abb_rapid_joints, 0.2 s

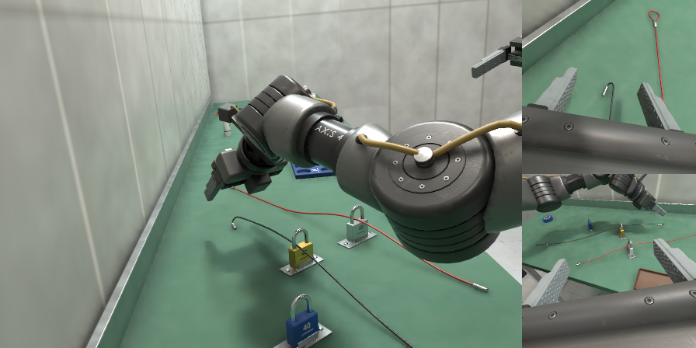R joints 58 32 -41 139 -60 -23 -85, 446 -8 1102, 35 89 -30, 94 -33 11, 110. L joints 62 33 -43 65 -48 -29 -112, 803 306 941, 75 -21 -63, -27 -96 0, 80. Torso joints 710. Camera 217 826 1215, 67 -68 -31, -73 -68 -8
T_ROB_R: MoveAbsJ [58.2,32.2,-40.5,138.7,-60.3,-22.9,-85.3], vmax, fine, tool0;
T_ROB_R: g_MoveTo 110.0;
T_ROB_L: MoveAbsJ [61.9,32.6,-43.0,65.0,-47.8,-29.2,-111.8], vmax, fine, tool0;
T_ROB_L: g_MoveTo 80.2;
Set_torso [710.3];

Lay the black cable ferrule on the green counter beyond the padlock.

T_ROB_R: MoveAbsJ [58.2,32.2,-40.5,138.8,-60.3,-22.9,-85.2], vmax, fine, tool0;
T_ROB_L: MoveAbsJ [61.7,36.5,-39.8,74.6,-55.4,-32.3,-104.5], vmax, fine, tool0;
T_ROB_L: g_MoveTo 110.0;
